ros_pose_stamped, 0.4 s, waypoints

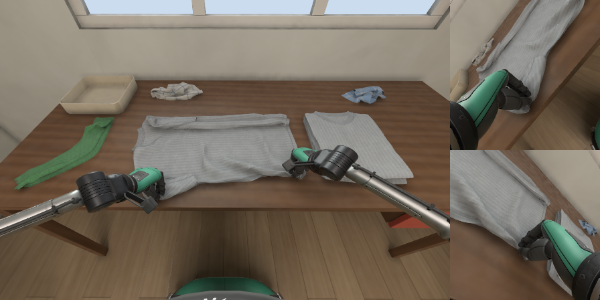R 466 -234 817, 1 0 -100, 100 5 1, 0, tips 15 38 126, 22 52 126, 4 53 125, -13 47 121, -28 49 109. L 386 206 818, 2 1 -100, -94 34 -1, 2, tips 15 -38 126, 21 -55 127, 4 -54 126, -12 -48 122, -28 -51 109. Base. Head 0 45. Camera 113 0 1343, 65 0 -76, 0 -100 0
right_pose: {position: {x: 0.4659, y: -0.2343, z: 0.8168}, orientation: {x: 0.689, y: 0.724, z: 0.001, w: 0.005}}
right_gripper: {position: 0.0000}
right_thumb: {thumb_x: 0.0153, thumb_y: 0.0382, thumb_z: 0.1256}
right_index: {index_x: 0.0216, index_y: 0.0521, index_z: 0.1261}
right_middle: {middle_x: 0.0039, middle_y: 0.0533, middle_z: 0.1254}
right_ring: {ring_x: -0.0128, ring_y: 0.0475, ring_z: 0.1214}
right_little: {little_x: -0.0279, little_y: 0.0487, little_z: 0.1091}
left_pose: {position: {x: 0.3858, y: 0.2063, z: 0.8183}, orientation: {x: -0.575, y: 0.818, z: -0.001, w: 0.008}}
left_gripper: {position: 0.0017}
left_thumb: {thumb_x: 0.0153, thumb_y: -0.0380, thumb_z: 0.1263}
left_index: {index_x: 0.0212, index_y: -0.0550, index_z: 0.1268}
left_middle: {middle_x: 0.0039, middle_y: -0.0545, middle_z: 0.1262}
left_ring: {ring_x: -0.0124, ring_y: -0.0479, ring_z: 0.1224}
left_little: {little_x: -0.0280, little_y: -0.0511, little_z: 0.1091}
base: {forward: 0.0000, left: 0.0000, turn_left: 0.000}
head: {pan: -0.001, tilt: 0.784}

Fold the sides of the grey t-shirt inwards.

right_pose: {position: {x: 0.4657, y: -0.2342, z: 0.8141}, orientation: {x: 0.693, y: 0.721, z: 0.001, w: 0.004}}
right_thumb: {thumb_x: 0.0210, thumb_y: 0.0819, thumb_z: 0.0992}
right_index: {index_x: 0.0178, index_y: 0.0253, index_z: 0.1130}
right_middle: {middle_x: 0.0050, middle_y: 0.0406, middle_z: 0.1189}
right_ring: {ring_x: -0.0127, ring_y: 0.0471, ring_z: 0.1212}
right_little: {little_x: -0.0277, little_y: 0.0486, little_z: 0.1090}
left_pose: {position: {x: 0.3837, y: 0.2072, z: 0.8150}, orientation: {x: -0.575, y: 0.818, z: 0.002, w: 0.005}}
left_gripper: {position: 0.0000}
left_thumb: {thumb_x: 0.0211, thumb_y: -0.0866, thumb_z: 0.0983}
left_index: {index_x: 0.0191, index_y: -0.0296, index_z: 0.1129}
left_middle: {middle_x: 0.0046, middle_y: -0.0385, middle_z: 0.1181}
left_ring: {ring_x: -0.0122, ring_y: -0.0466, ring_z: 0.1220}
left_little: {little_x: -0.0278, little_y: -0.0491, little_z: 0.1090}
